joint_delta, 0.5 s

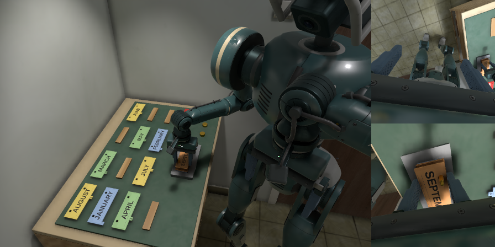R joints -38 6 22 132 19 -98 -42, 168 -336 59, 0 1 -100, 51 -86 -1, 49. L joints 110 35 -83 118 113 -98 86, 339 98 438, 0 0 -100, 0 -100 0, 110. Torso joints 487. Base. Camera 678 199 862, -54 -55 -64, -70 71 -2

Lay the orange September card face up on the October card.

R499498493482492521498493 B500500500
